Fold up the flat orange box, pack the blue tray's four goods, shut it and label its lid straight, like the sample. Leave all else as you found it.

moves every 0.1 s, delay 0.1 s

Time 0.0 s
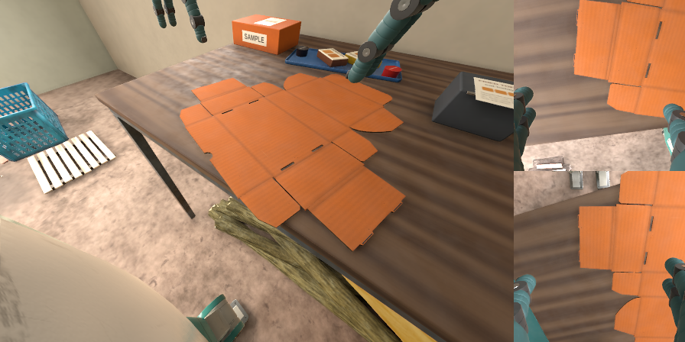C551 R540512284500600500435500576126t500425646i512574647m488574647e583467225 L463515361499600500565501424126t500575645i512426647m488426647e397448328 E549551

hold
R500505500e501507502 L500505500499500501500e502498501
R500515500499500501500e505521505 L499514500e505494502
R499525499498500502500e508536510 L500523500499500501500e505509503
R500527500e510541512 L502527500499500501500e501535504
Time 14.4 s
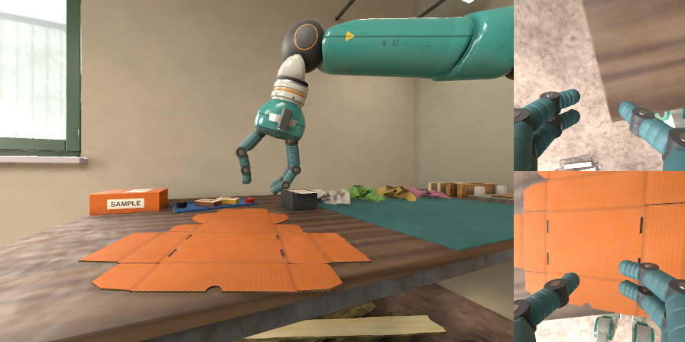C500 R503502329472593523596527508039t500471646i512527647m488527647e591458296 L378516284500600500600500500039t500529646i512473647m488473647e359482216 E500500

R500500500500500500500
hold
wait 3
L501501502501500499500
L504502505501500498500
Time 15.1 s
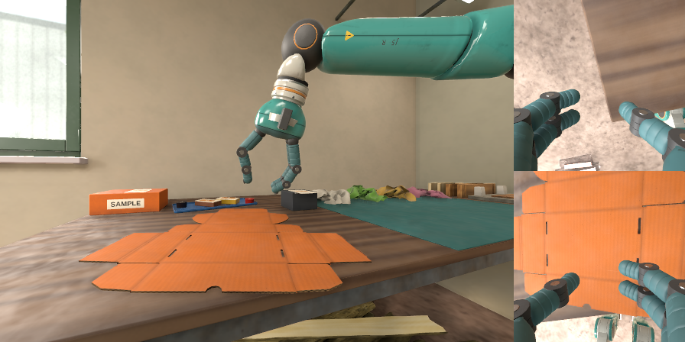C500 R503501330473593523596527507039t500471646i512527647m488527647e590457296 L378516284500600500600500500039t500529646i512473647m488473647e359482216 E500500

L506503508501500497500e500502505
L508504510501501497500e501505510
L510505513501501496500e501508511
L512505516502501494500e502507514
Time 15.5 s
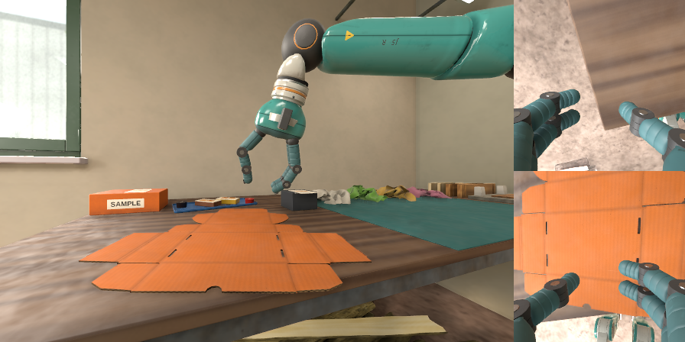C500 R503501330473593523596527506039t500471646i512527647m488527647e590457296 L381518288504600502600496499039t500529646i512473647m488473647e359484218 E500500

L515505518502501493500e502508515
L517505520502501493500e502507517
L519505522502501493500e503507520
L521503524503501493500e503505520
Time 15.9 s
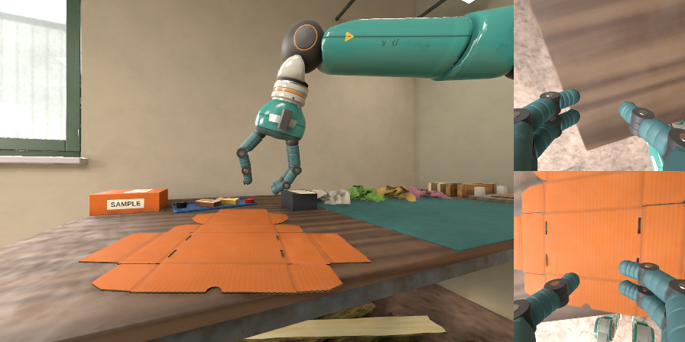C500 R503502330473593523596527506039t500471646i512527647m488527647e590457296 L388520296514599504599486497039t500529646i512473647m488473647e359486225 E500500

L523502526503501492500e504505522
L524502527502502492500e505505524
L525500528503502493500e506504526
L527499529503501493500e506501525
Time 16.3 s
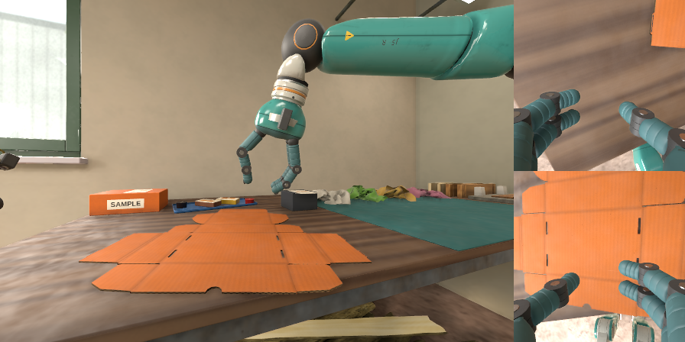C500 R503502329473593523596527507039t500471646i512527647m488527647e590457296 L398521308525597507597475494039t500529646i512473647m488473647e361489235 E500500

L527497529502501493500e507499527
L527494529502502494500e508497527
L528493528503502494500e508495526
L526492527503501495500e508492524
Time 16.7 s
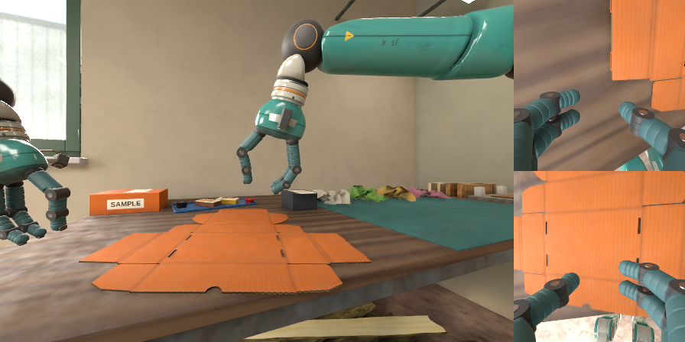C500 R503502329473593523596527506039t500471646i512527647m488527647e590457296 L410519320534594509594467491039t500529646i512473647m488473647e365488247 E500500

L525491526502500496500e509491524
L524489525503500496500e509489523
L522489524503500497500e508486520
L520488522503500497500e509486520
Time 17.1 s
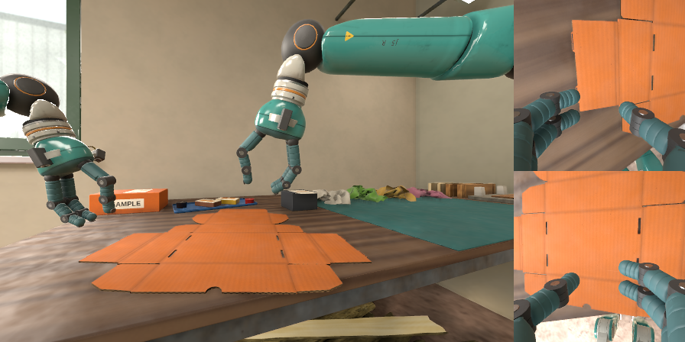C500 R503502330473593523596527506039t500471646i512527647m488527647e590457296 L421515332540591512592461490039t500529646i512473647m488473647e369484258 E500500

L518486521503499498500e509486518
L517487519503499498500e509486517
L514487518e508486514
L512488516502499499500e507485512
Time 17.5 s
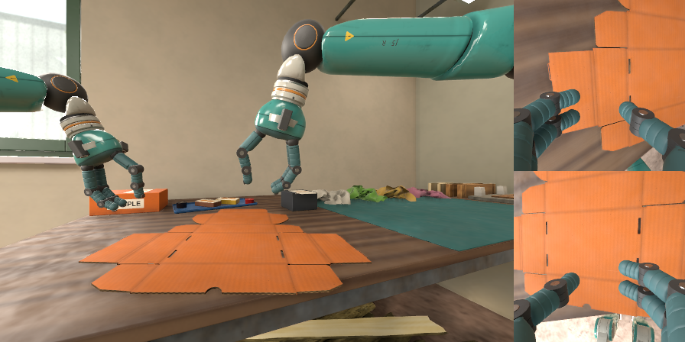C500 R503502329473593523596527506039t500471646i512527647m488527647e590457296 L429510341542589516591459489039t500529646i512473647m488473647e372478266 E500500

L510488514503499499500e506485510
L508489512503499500500e504487506
L507490511502499500500e505489507
L505492509501498500500e504492505
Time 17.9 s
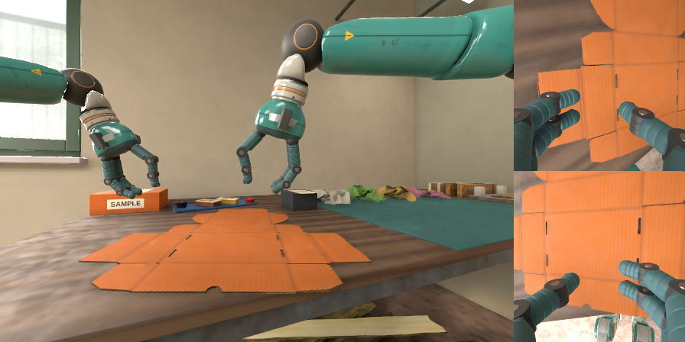C500 R503501330473593523596527506039t500471646i512527647m488527647e590457296 L433504347542588519591459489039t500529646i512473647m488473647e375471271 E500500

L504493507e503493503
L503496504501499500500e502495502
L502498502501500500500e501497501
hold
